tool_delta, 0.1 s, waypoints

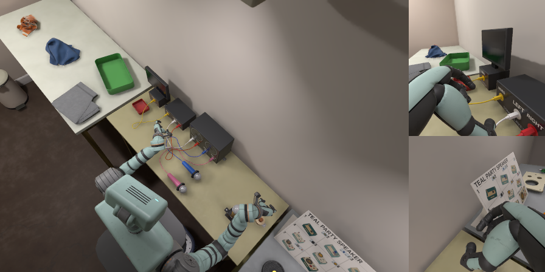R 377 1171 271, 28 69 67, 84 17 -52, 13, tips 14 21 90, 14 58 92, 5 36 63. L -179 1311 776, 41 68 61, 68 21 -70, 38, tips 13 -5 96, 13 -75 98, 5 -37 63. Base. Camera 1464, 5 88 48, 100 -6 0

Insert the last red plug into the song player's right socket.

R500500500500500501501t499500500i500501500m500500499 L495496479500500499502t500501501i500500501m500500501 B500500500
